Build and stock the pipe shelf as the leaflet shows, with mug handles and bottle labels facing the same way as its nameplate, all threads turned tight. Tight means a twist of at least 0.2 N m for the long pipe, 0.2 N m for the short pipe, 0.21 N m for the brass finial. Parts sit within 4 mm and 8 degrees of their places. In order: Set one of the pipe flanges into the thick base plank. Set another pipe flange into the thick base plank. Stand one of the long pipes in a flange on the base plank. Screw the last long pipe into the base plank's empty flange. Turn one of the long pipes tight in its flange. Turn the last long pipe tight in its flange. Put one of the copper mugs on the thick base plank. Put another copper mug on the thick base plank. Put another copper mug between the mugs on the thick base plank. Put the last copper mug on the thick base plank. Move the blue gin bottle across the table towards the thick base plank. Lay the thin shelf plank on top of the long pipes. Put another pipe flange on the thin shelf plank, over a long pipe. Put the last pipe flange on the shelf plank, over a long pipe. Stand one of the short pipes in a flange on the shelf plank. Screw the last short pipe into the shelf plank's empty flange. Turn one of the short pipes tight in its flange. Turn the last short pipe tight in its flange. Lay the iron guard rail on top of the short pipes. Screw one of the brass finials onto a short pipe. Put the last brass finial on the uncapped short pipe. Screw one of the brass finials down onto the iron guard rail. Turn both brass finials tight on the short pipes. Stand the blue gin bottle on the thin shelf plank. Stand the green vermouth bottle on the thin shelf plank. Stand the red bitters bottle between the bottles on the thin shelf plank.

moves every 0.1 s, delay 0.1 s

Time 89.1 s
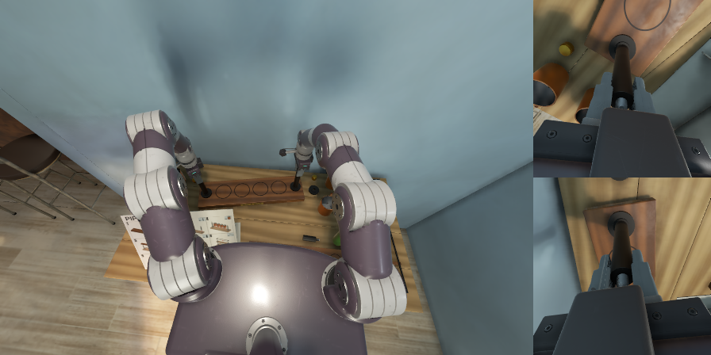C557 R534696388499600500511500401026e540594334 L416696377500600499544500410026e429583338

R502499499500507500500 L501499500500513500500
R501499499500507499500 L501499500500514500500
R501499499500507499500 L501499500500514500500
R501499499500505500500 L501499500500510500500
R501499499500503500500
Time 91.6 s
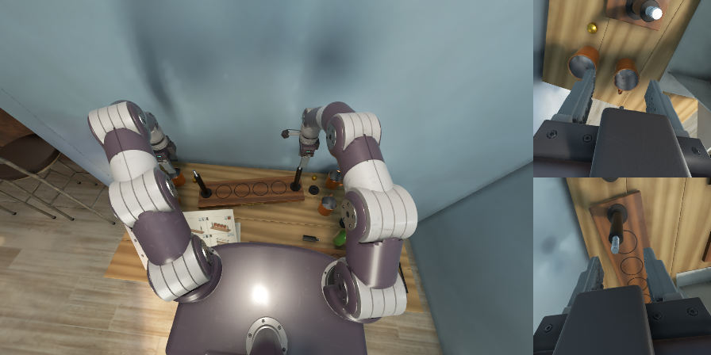C557 R534668384499600500498500400067e540574327 L393674380502600499513499401078e420572331

R503480489499500500518 L482535501501504501514
R502486492 L490526500
R501491495 L495517499501501501500
R501496496 L498508499
hold
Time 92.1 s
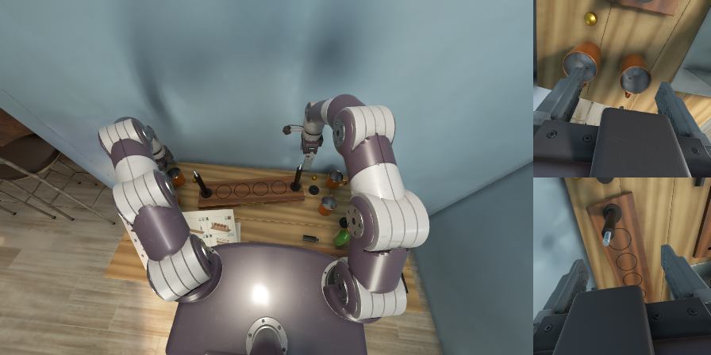C557 R535660380500600500498500400094e541566321 L386688381501600499508499400094e413587334

hold
R501499499
hold
B506506500
B517516499
B529526499
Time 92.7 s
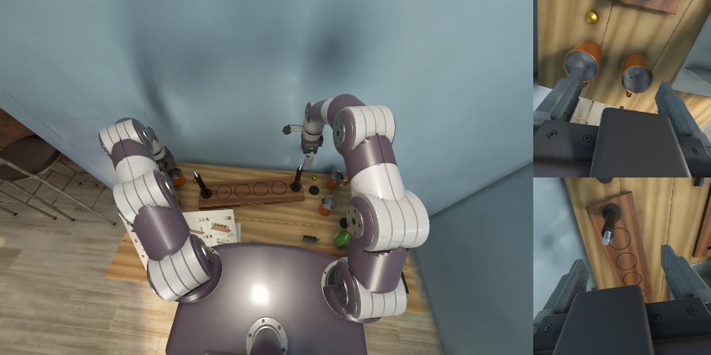C557 R534659381499600500498500400094e540566322 L385687382500600500508500400094e412587335

B535532499
B535532499
B529526499
B518516499
hold
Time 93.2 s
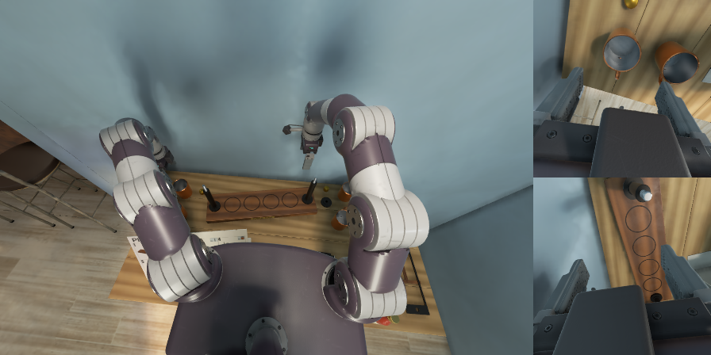C558 R535660379500600499498499400094e544566317 L387689379501600499508499400094e416587330

hold
hold
hold
hold
hold
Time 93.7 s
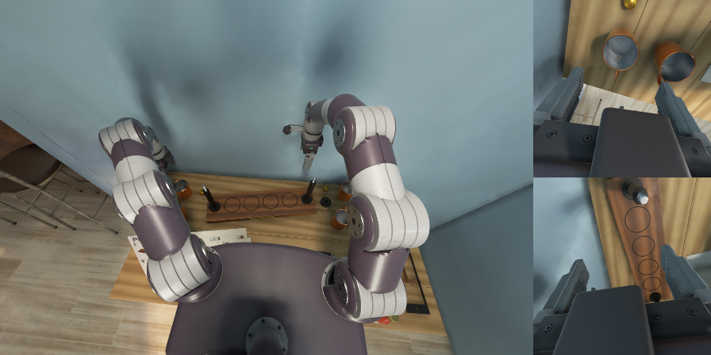C557 R534660381499600500498500400094e540566322 L385687381500600500508500400094e412587335

hold
hold
hold
hold
hold
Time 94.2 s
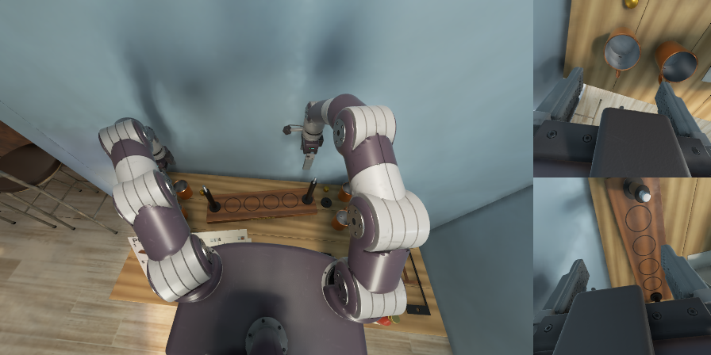C557 R534660380500600500498500400094e541566322 L385688381501600500508500400094e413587334

R500505500e500506501 L500505500e500507501
R501512499e500514501 L501512499e500514501
R501520498e500521501 L501519498e500521501
R501525498e500525502 L501524498e500526501
R501526499e500526502 L501525499e500527501
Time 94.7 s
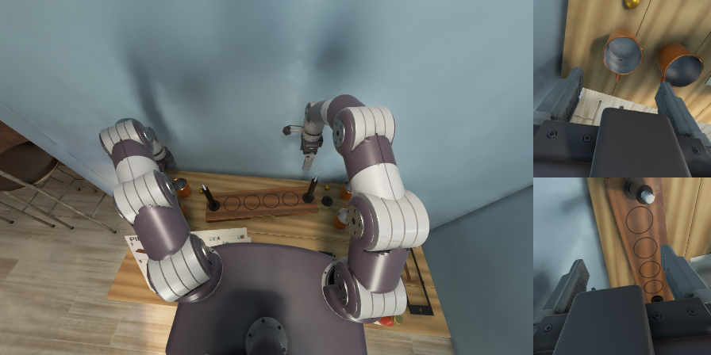C557 R534661380500600500498500400094e541565321 L385689381501600500508500400094e413586334

R501523499e500525502 L501523499e500525501
R501519499e500522500 L501518500e500521500
R501513498e500518499 L501512499e501517499
L501504499
hold
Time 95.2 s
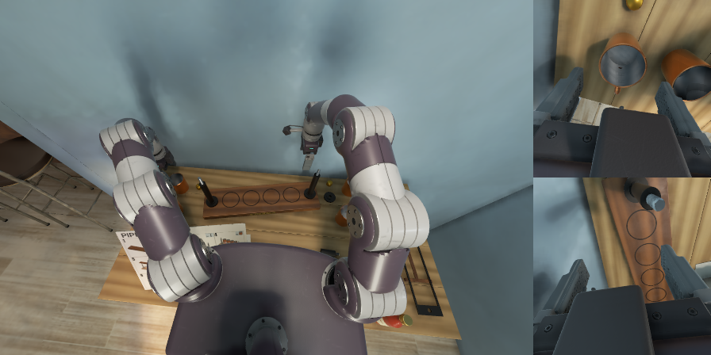C557 R535660380500600500498500400094e541565321 L386688381501600500508500400094e413587334

R501499499
hold
hold
R501495499500496500500 L499499498
R501489499500491500500 L497498496500499501500
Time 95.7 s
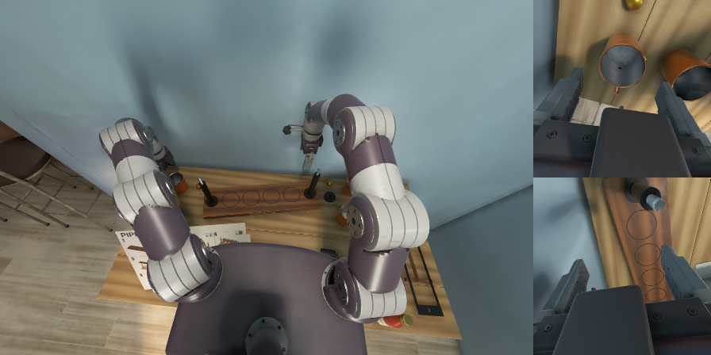C557 R535660380500600499499499400094e541566321 L385688381501600500508500400094e413587334

R503480499500483500500
R508475498500475500500 L499498498
R522481497500468500500
R535490497500464501500
R544496497500461501500
